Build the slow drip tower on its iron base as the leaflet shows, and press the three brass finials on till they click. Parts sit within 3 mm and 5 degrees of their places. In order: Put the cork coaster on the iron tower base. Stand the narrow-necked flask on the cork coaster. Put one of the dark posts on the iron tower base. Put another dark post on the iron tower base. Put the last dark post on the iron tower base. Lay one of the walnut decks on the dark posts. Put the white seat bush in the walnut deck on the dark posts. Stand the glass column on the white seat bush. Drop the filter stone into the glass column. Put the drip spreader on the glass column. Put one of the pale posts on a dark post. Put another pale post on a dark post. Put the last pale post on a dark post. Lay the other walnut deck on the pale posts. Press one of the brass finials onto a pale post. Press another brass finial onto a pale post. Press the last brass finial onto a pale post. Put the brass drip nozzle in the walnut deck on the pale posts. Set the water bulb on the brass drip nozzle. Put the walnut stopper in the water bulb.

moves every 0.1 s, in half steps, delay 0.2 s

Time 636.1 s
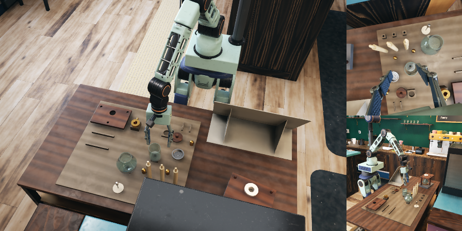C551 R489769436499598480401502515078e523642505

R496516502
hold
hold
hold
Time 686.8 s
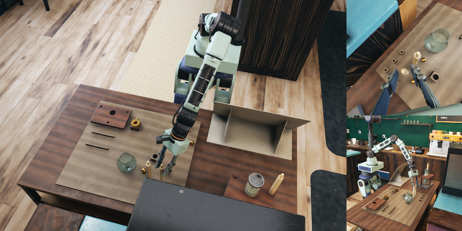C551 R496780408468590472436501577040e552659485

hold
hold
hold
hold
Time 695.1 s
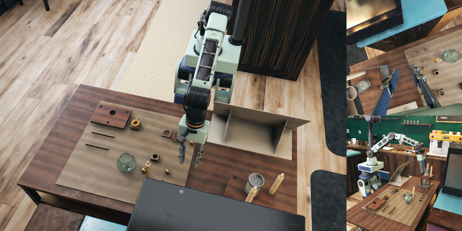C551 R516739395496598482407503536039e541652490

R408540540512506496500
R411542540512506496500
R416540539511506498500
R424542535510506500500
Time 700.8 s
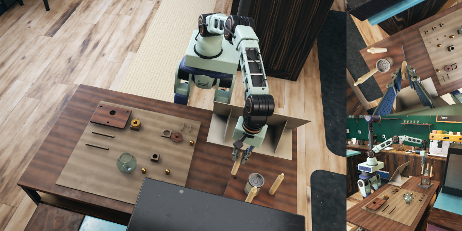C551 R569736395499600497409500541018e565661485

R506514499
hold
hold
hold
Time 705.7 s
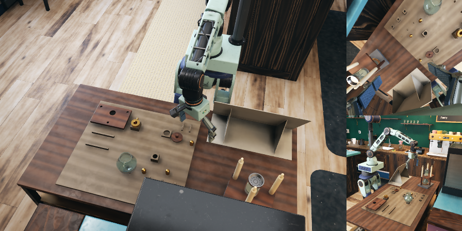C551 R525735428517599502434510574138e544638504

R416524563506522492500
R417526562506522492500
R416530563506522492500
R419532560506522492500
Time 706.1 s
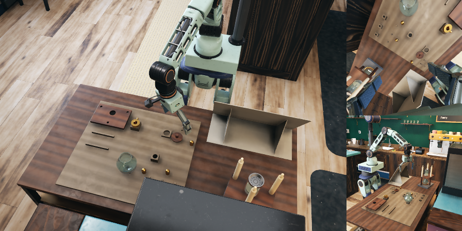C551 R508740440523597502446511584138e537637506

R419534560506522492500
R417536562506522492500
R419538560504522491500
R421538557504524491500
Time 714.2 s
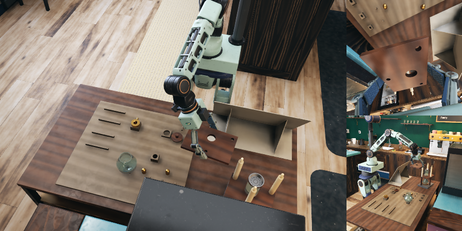C551 R545731405546586479540501592125e544644497

R587486432
R587486432
R587486432498502499500
R581492437498504499500
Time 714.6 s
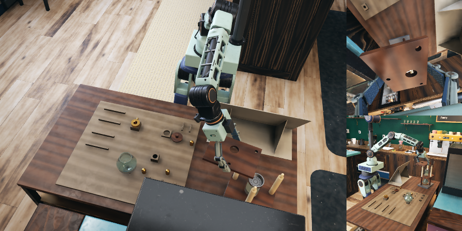C551 R564727390545586478542501591125e551652489

R570500446
R552516458
R534534473498502499500
R518536485
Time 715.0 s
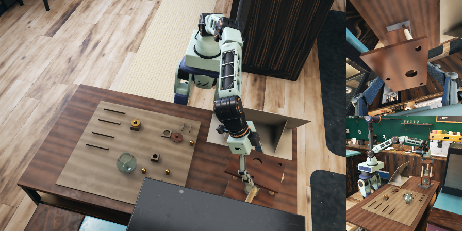C551 R579728378545586478543501590125e556665481

R506528495
R498516499
hold
hold
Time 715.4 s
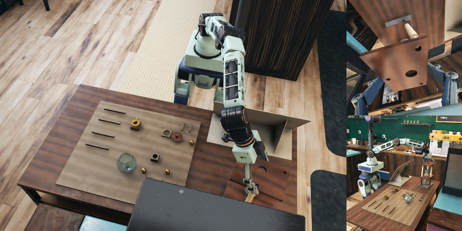C551 R582735376545586477544501590125e557668480

hold
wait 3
R500500503
R503502507501500498500
R504504508
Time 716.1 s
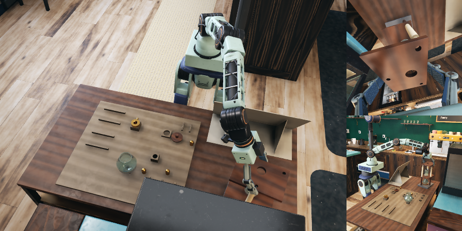C551 R582735376545586477544501590125e557668480

R501508506501498498500
R502510504
R499510502
R499510502
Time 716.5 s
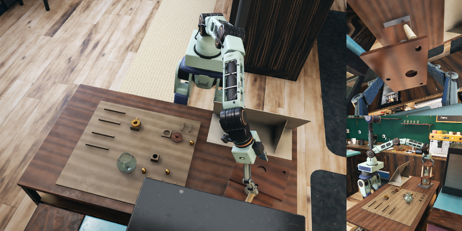C551 R582737377547586478543500590125e556668480

R500510500
R500510500
R500510500e508506499
R499510502
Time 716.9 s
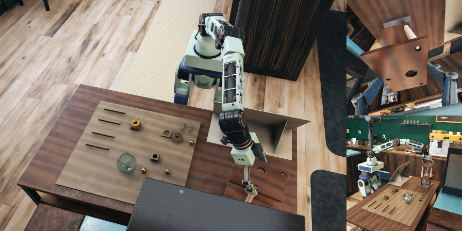C551 R582739377547586478543500590125e556668480

R500510500
R500508500
R500508500
R502506501
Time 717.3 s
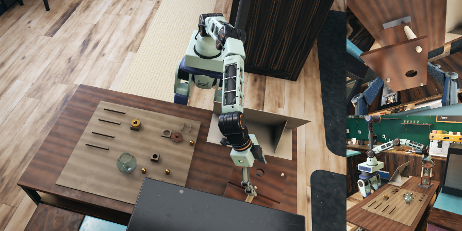C551 R582741377546586478543500590125e558669479

hold
R500502500500500500500
hold
hold
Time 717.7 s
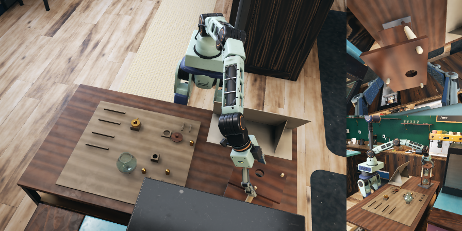C551 R582742377546586478543500590125e558669479

R500502500500500500513
hold
hold
hold
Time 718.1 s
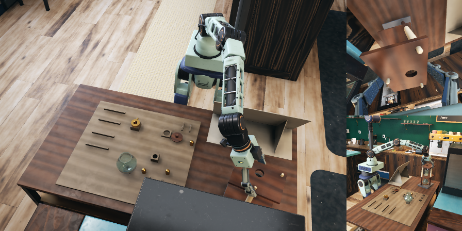C551 R582743377546586478543499590131e558670479

hold
hold
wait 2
R500486500
R500468500
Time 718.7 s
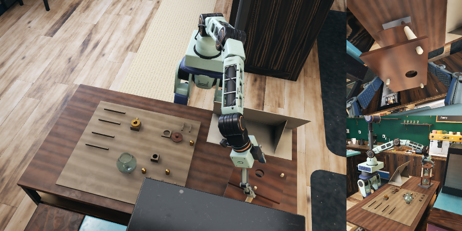C551 R582742377546586478543500590138e558669479

R500438500
R496420502
R481418509
R467432516499496504460
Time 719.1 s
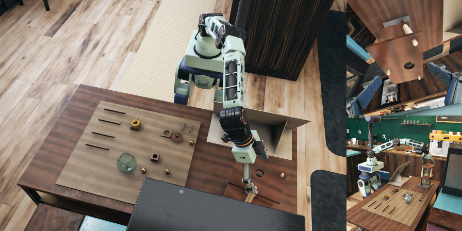C551 R582730378546586478543500590138e557667480

R454458524499486512460
R445490530498476520460
R431518535498474523460
R418534543499472526460
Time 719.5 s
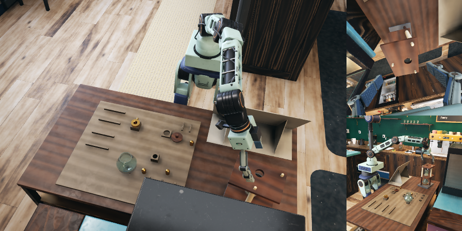C551 R572721382541589481534505594120e554662483

R409544546499472526460
R411550547497472525460
R412556545497472525460
R416560543499472526500
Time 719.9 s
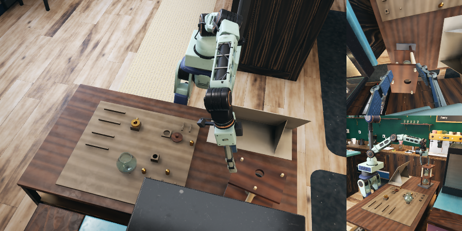C551 R554730392527595485512512599062e553655488

R424560539499474526500
R430560536499474526500
R434562534498472528500e513492506
R435566533496472527500e515496503
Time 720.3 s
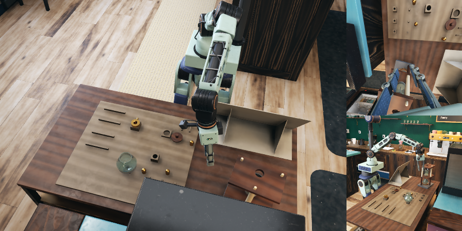C551 R536744401511599487488514598037e553651491

R435570533496472527500e509498501
R433574533498472528500
R434576532499472526500
R436578531497472525500
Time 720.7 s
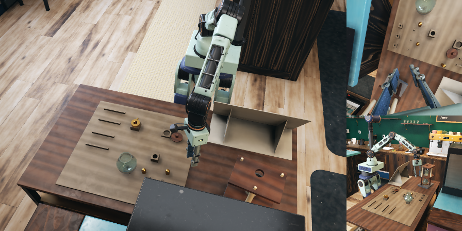C551 R522760408494599485464512593037e554650491

R434582534496472527500
R438578532496472527500
R447574526497474522500
R458568522497480518500
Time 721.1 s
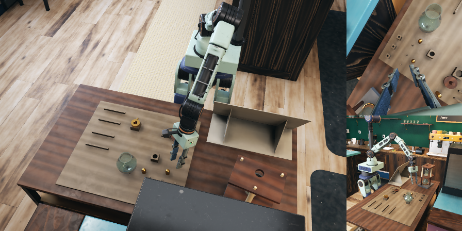C551 R509775415481596480446506584037e553652490

R474552513499490512500
R491536506
R499518502
hold
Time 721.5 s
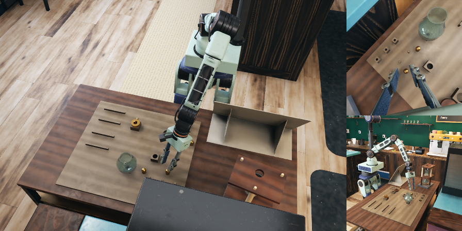C551 R501790419473593476435501576037e551659485

hold
hold
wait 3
R501514498
R503530500
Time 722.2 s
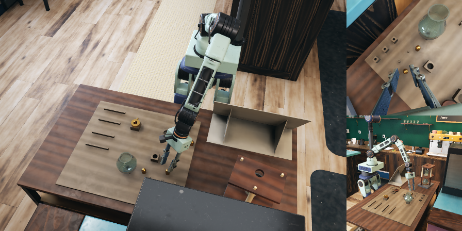C551 R501790419473593476436501577037e551659485

R502546501
R500554500
R500546500
R500530500
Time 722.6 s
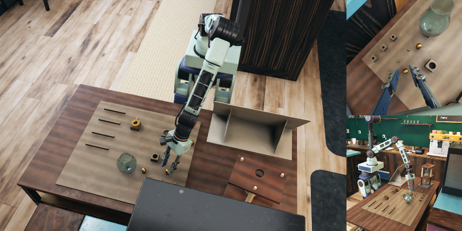C551 R502798419473593476436501577037e551666481

R500512500497500500500
hold
hold
hold
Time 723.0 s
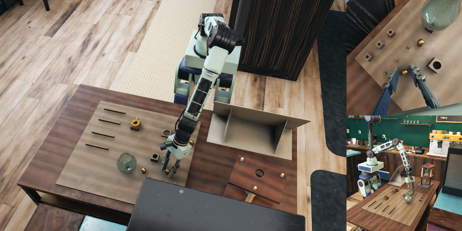C551 R501803419472593476436501577037e550668480

R500500500500500500463
hold
hold
hold
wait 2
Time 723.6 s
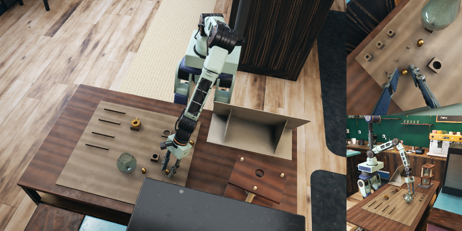C551 R501803419472593476436501577032e550668480

hold
hold
hold
hold
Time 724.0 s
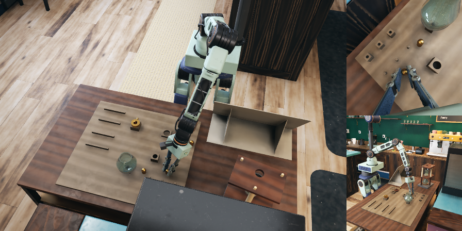C551 R501803419472593476436501577020e550668480

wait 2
R500486500
R500470500
R502442501
R503416500
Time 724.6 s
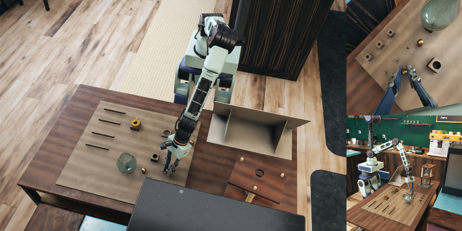C551 R501801418472593475436501577020e551666481

R505398496
R513394495
R527396490502496501500
R543400484502488501500
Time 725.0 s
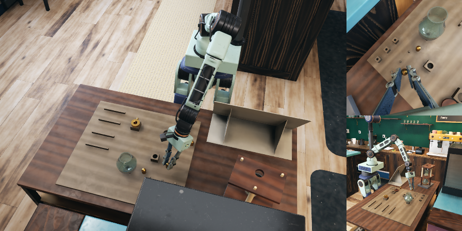C551 R503782418473593475436502576020e554653489

R558412477500484500500
R566420473500482500500
R573422469500480500500
R578424469500480500500
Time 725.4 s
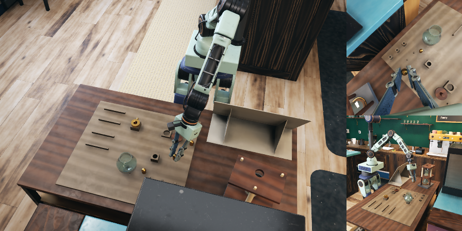C551 R513761414475593473429501570020e560643499

R578426469500480500500
R578432469501480498500
R582434467500480500500
R585436467500478500500
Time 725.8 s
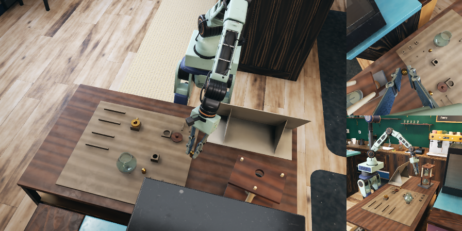C551 R530744408479593469419501558020e564638505

R589442467498478499500
R590448466498478499500
R594458464500478500500
R595466462500480500500
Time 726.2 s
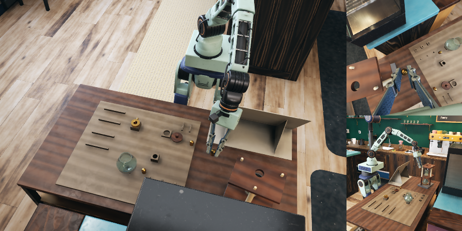C551 R549731401485593466410502544020e567637507

R602474459498482499500
R601482461498482499500
R604492460498480499500
R604500460498480499500
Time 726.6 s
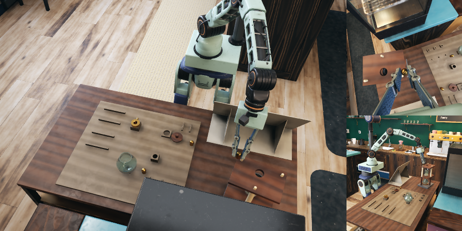C551 R568724393489593464405501532020e571641504

R603502462498480499500
R595502462497480500500
R578508469498484499500
R554516479498488499500
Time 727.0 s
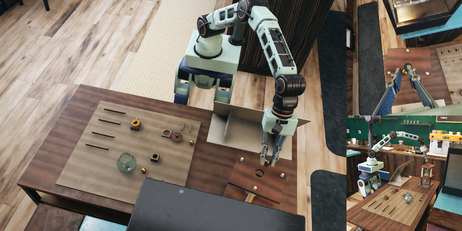C551 R594723384496593463401502515020e579654494

R531522487
R516524494
R507516497
R500504500
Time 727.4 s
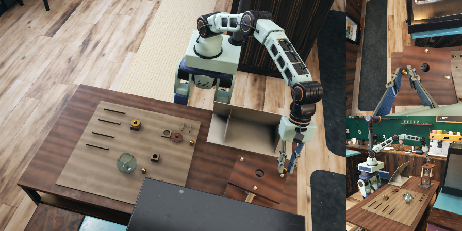C551 R604727380498593462400502508020e582660491

hold
hold
hold
hold
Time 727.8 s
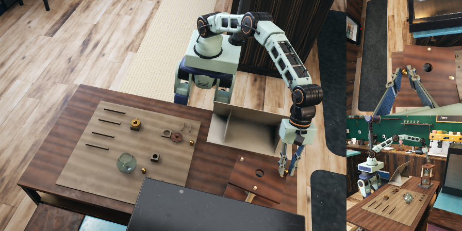C551 R604728380499592462400502508020e582660491

hold
R499502502
R498506503502498501500
R498508503
R497508500
R500508500
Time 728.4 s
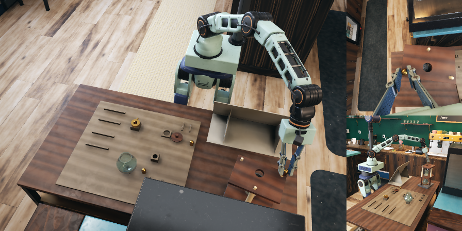C551 R604729380499593463400501507020e582660491

R500510500
R500512500
R500510500
R502510501
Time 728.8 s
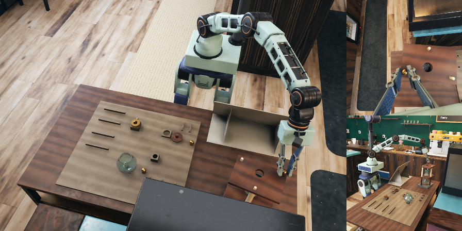C551 R604731380499593463400501507020e582660491

R502510501
R500512500
R500516500
R500520500503500500500
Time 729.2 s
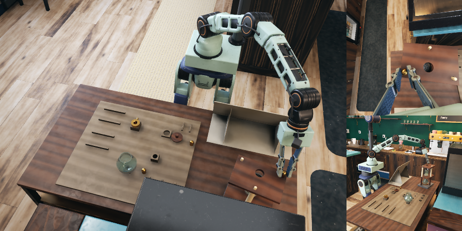C551 R604733380499593462400501507020e582660491

R500524500
R500528500
R499532502
R500532500
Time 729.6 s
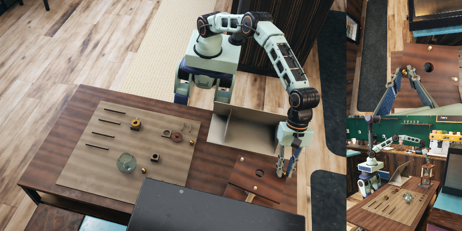C551 R604733380499592462400502507020e582660490

R501504496502500501500
R500504497
hold
R499504502
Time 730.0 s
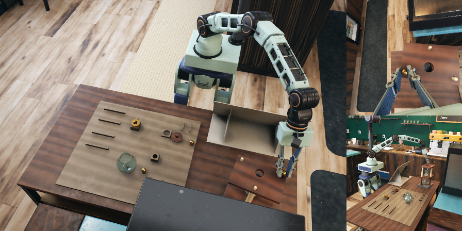C551 R604733380499592462400501507020e582660490

hold
hold
R500500500
hold
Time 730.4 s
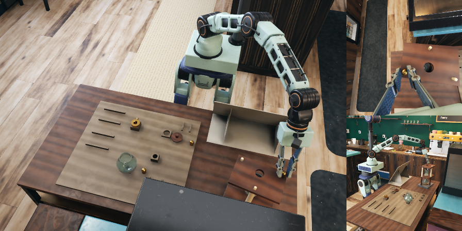C551 R604733380499592462400502507020e582660491

hold
hold
R500500500500500500516
hold
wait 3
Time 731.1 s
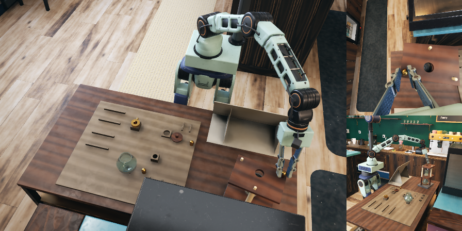C551 R604733380499592462400501507027e582660491

hold
R500490500503500500500
R498478503
R493462507
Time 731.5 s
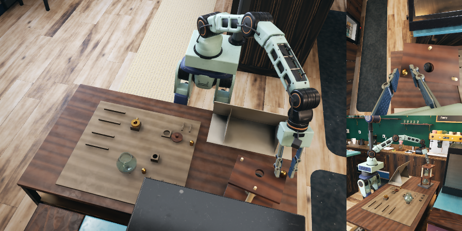C551 R604732380499593463400501507036e582660490

R487452515
R469464534
R449488552498500499500
R437504566
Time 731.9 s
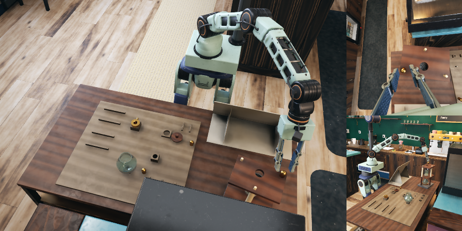C551 R600724384499593463400502507036e579653495

R430512575
R429518577499498502500
R430520575
R429524577
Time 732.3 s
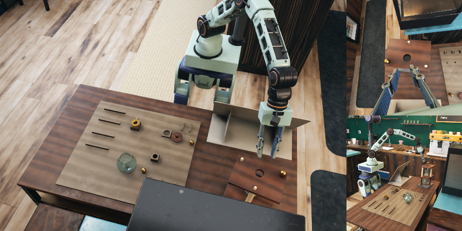C551 R586726399500592460400502506036e572636510

R430530575
R433534575502500501500
R435538572500500500500
R435544572
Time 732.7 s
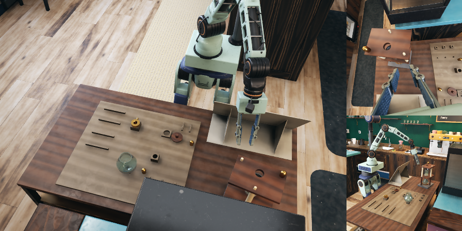C551 R571732416499592460400502506036e564628521

R437546568500498500500
R438550567
R438554567
R440558565500500500500
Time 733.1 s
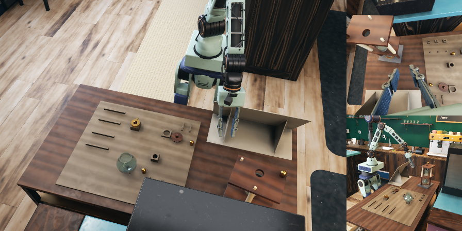C551 R556742431500591459400502504036e557624529

R443558563
R447556558
R453550550500498500500
R455552549
